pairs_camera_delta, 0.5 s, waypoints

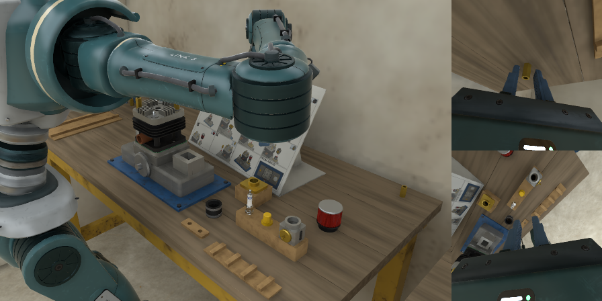R 73 -28 821, 1 88 47, 11 46 -88, 22. L -379 -202 1664, 5 57 82, -100 -1 6, 28. Base. Camera 619, 0 -89 -46

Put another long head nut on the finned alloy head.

R: position x=+0 y=+0 z=+0 rotation rx=+0.3 ry=+0.0 rz=+0.0 | L: position x=+0 y=+0 z=+0 rotation rx=+0.1 ry=+0.0 rz=+0.0 grip=-28
